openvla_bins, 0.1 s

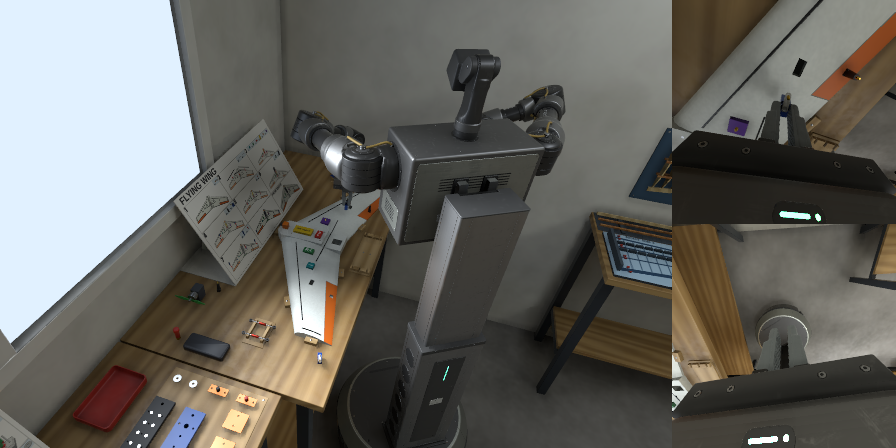R 502 -120 1706, -4 78 62, 99 12 -8, 12. L 44 -89 1772, -5 79 62, 99 13 -9, 12. Base. Camera 1116, 4 -78 -62

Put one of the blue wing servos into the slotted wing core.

128 128 128 128 128 128 27 131 126 138 128 133 132 0 128 128 128
